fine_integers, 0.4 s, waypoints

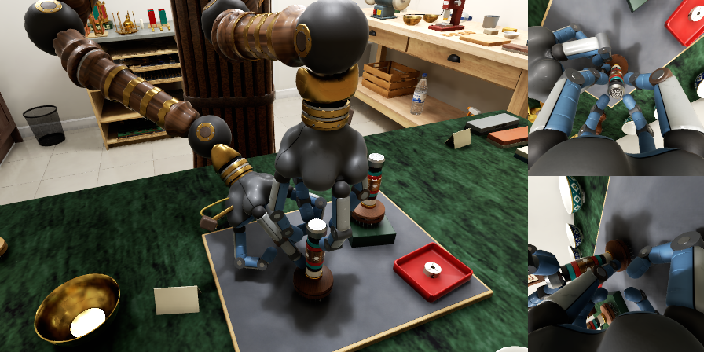R 830 229 65, 53 59 -62, -80 11 -58, 15, tips 0 0 179, 35 0 132, 0 34 132, -34 0 132. L 853 252 165, 0 0 -100, -33 95 0, 46, tips 0 33 179, 32 0 179, 0 -33 179, -33 0 179. Base. Camera 1256 190 527, -83 -4 -55, -2 100 -3
82972,22933,6520,-16598,14974,19,1477,0,-11,17890,3454,40,13224,-2,3426,13250,-3430,7,13181,85286,25246,16491,5202,-30982,34,4597,0,3271,17878,3231,10,17854,-34,-3286,17878,-3270,44,17880,0,0,0

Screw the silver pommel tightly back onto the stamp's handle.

83002,22885,6452,-16591,14974,29,1484,0,41,17840,3463,41,13215,3,3437,13241,-3443,13,13174,85274,25277,16537,16545,-26701,25,4605,0,3285,17870,3232,11,17859,-33,-3285,17885,-3233,44,17820,1,3,-3
